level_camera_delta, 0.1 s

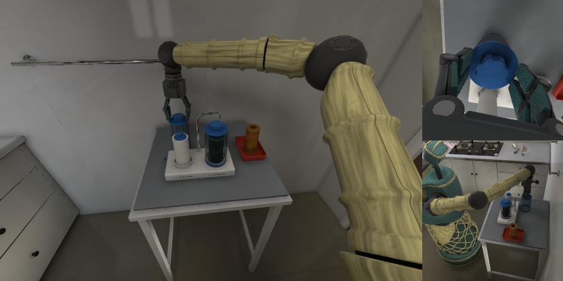R -142 322 638, 0 100 -1, 100 0 1, 70. Camera 508, 0 58 81, 100 0 0

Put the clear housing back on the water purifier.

R500499500500500500470
